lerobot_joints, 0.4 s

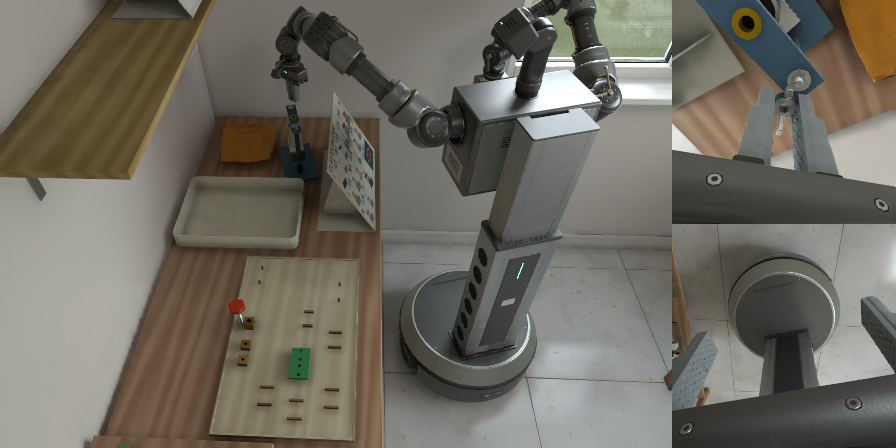R joints 123 11 -110 129 -60 17 -153, 378 -87 995, 0 0 -100, 0 -100 0, 110. L joints -40 139 12 77 -59 43 55, 523 574 1056, 0 0 -100, 84 54 0, 15. Torso joints 699. Base. Camera -1020 764 2063, 67 -14 -73, -23 -97 -2
{"right_j1.pos": 123.0, "right_j2.pos": 11.2, "right_j3.pos": -110.0, "right_j4.pos": 129.5, "right_j5.pos": -59.6, "right_j6.pos": 17.1, "right_j7.pos": -152.8, "right_grip.pos": 100, "left_j1.pos": -39.8, "left_j2.pos": 138.8, "left_j3.pos": 12.0, "left_j4.pos": 76.8, "left_j5.pos": -59.1, "left_j6.pos": 42.9, "left_j7.pos": 55.4, "left_grip.pos": 13, "t1.pos": 699.3, "forward.pos": 0.0, "left.pos": 0.0, "turn_left.pos": 0.0}

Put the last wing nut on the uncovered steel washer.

{"right_j1.pos": 123.0, "right_j2.pos": 11.1, "right_j3.pos": -110.0, "right_j4.pos": 129.5, "right_j5.pos": -59.6, "right_j6.pos": 17.1, "right_j7.pos": -152.8, "right_grip.pos": 100, "left_j1.pos": -42.0, "left_j2.pos": 138.4, "left_j3.pos": 11.7, "left_j4.pos": 74.7, "left_j5.pos": -57.7, "left_j6.pos": 42.9, "left_j7.pos": 54.5, "left_grip.pos": 9, "t1.pos": 699.3, "forward.pos": -0.1, "left.pos": 0.0, "turn_left.pos": 0.0}
